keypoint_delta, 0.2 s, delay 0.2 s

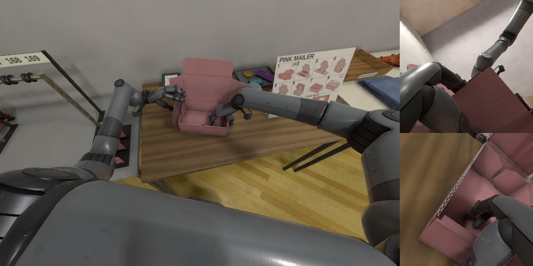R 119 568 417, 12 99 0, -98 12 17, 77, tips 17 6 123, 29 102 123, 6 95 123, -16 87 121. L -106 464 457, 85 53 -5, -53 85 3, 88, tips 17 5 124, 28 -94 127, 6 -103 125, -17 -98 121. Base. Head 12 58. Camera 1370, 0 85 53, 100 0 0

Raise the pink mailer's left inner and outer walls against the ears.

R502522500501494496532502491t500501500i499494501m500493502r500500500 L512509501516484499498486501t500496501i500498499m500501500r500501500
